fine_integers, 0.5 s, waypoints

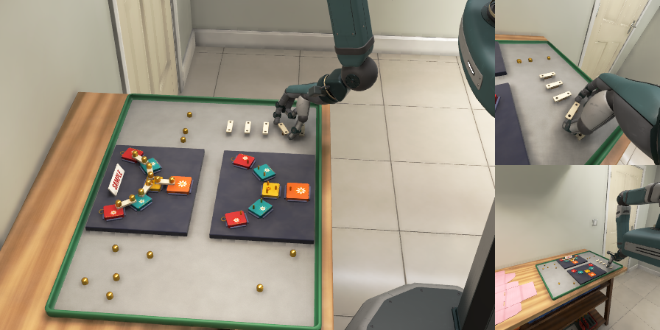R 466 -151 23, 38 26 -89, 56 -83 0, 30, tips 15 15 124, 15 77 125, 6 44 74. Base. Camera 429 1045 945, 8 -75 -66, -100 -10 -1
46572,-15121,2294,-27994,-8510,-6765,2992,1473,1546,12394,1530,7725,12525,635,4351,7388,0,0,0

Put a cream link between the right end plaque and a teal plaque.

46560,-15127,2306,-27989,-8509,-6768,2389,1573,2046,12394,1530,7225,12525,633,4343,7332,-6,0,1
